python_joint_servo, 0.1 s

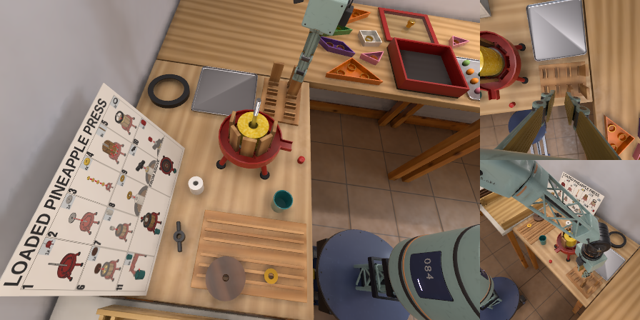R joints 44 35 101 1 44 -29, 583 -527 168, 0 2 -100, -27 -96 -2, 28. Torso joints 146. Base. Camera 746 74 680, -2 -45 -89, -99 -12 8
arm.servo_j([0.767, 0.617, 1.769, 0.022, 0.768, -0.509])
arm.gripper.move(0.028)
torso.move(0.146)
base.move(0.000, 0.000, 0.000)

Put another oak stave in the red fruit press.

arm.servo_j([0.796, 0.639, 1.746, -0.004, 0.757, -0.704])
